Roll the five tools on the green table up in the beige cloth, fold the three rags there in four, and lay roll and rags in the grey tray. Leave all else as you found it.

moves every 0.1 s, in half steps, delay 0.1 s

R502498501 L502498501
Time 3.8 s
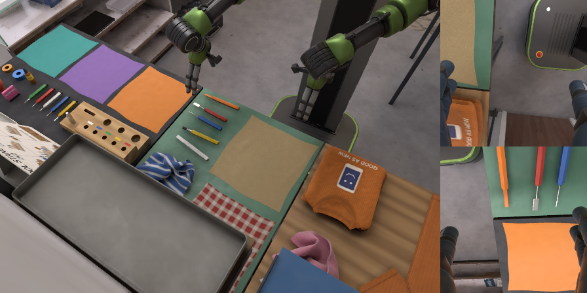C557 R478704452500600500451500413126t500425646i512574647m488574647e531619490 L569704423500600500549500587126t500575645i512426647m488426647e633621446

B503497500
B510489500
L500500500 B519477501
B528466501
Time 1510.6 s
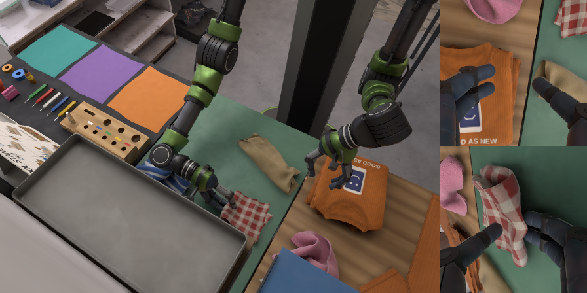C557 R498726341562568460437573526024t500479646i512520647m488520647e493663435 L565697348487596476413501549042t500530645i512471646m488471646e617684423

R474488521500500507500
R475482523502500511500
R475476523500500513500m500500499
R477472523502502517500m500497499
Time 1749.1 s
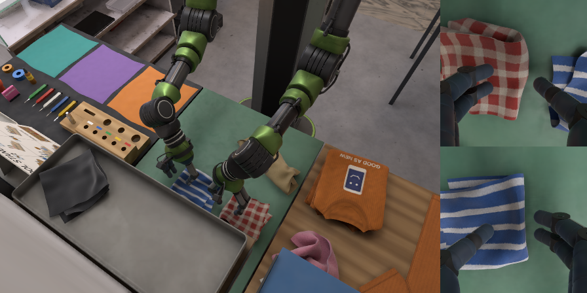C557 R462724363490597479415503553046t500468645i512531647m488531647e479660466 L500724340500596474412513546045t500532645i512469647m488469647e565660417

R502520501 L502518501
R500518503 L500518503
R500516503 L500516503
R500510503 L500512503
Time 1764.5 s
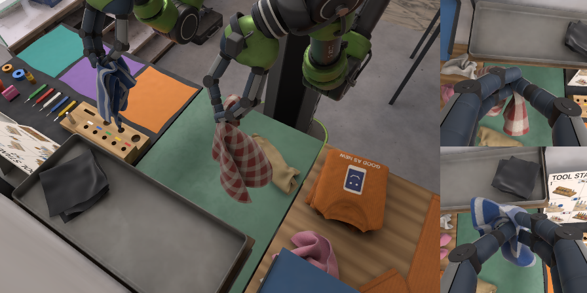C557 R443604364473581448414504550000t500495646i512510647m488508647e466636437 L499604331463578450417496555000t500505644i512500645m488494647e560635384

hold
hold
hold
hold
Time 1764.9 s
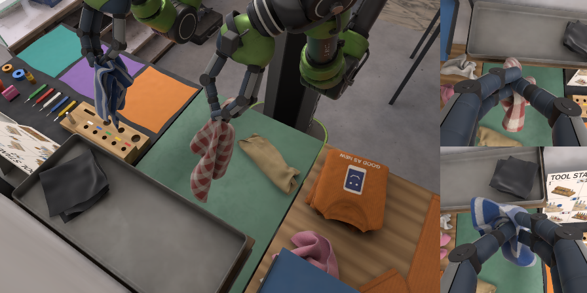C557 R442605364473581447414504550000t500495646i512510647m488508647e466636437 L498604331463578450417496555000t500505644i512500645m488494647e560635384

hold
hold
hold
hold
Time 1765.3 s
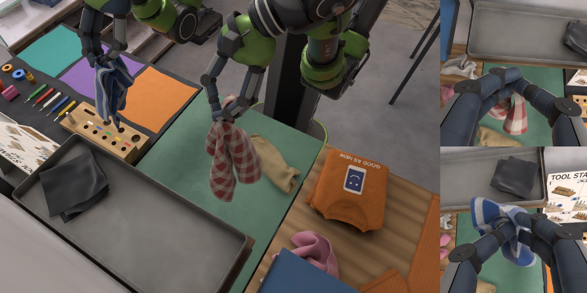C557 R442605364473581447414504550000t500495646i512510647m488508647e466636437 L498604331463578450417496555000t500505644i512500645m488494647e560635384

hold
hold
hold
hold
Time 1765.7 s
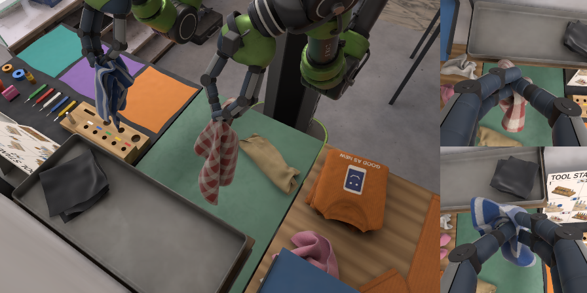C557 R442605364473581447414504550000t500495646i512510647m488508647e466636437 L498604331463578450417496555000t500505644i512500645m488494647e560635384

hold
hold
hold
hold
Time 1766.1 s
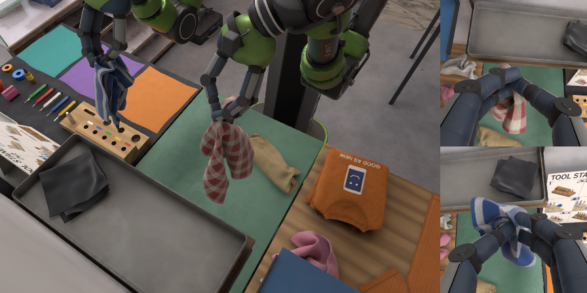C557 R442605364473581447414504550000t500495646i512510647m488508647e466636437 L498604331463578450417496555000t500505644i512500645m488494647e560635384

hold
hold
hold
hold
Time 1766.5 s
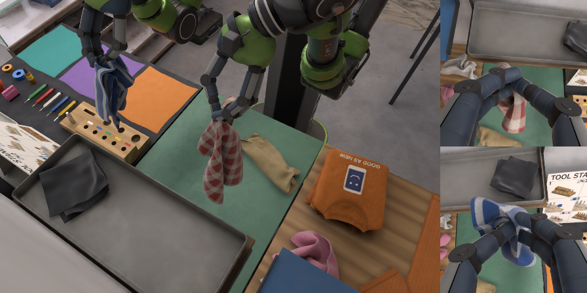C557 R442605364473581447414504550000t500495646i512510647m488508647e466636437 L498604331463578450417496555000t500505644i512500645m488494647e560635384

hold
hold
hold
hold
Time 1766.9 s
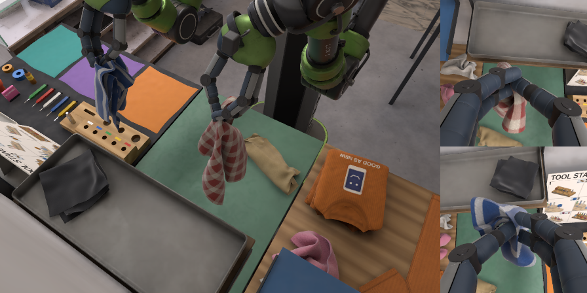C557 R442605364473581447414504550000t500495646i512510647m488508647e466636437 L498604331463578450417496555000t500505644i512500645m488494647e560635384

hold
hold
hold
hold
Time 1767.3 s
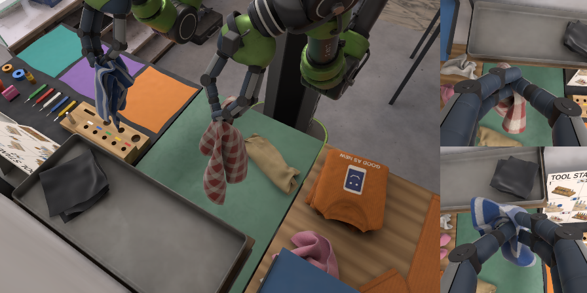C557 R442605364473581447414504550000t500495646i512510647m488508647e466636437 L498604331463578450417496555000t500505644i512500645m488494647e560635384

hold
hold
hold
hold
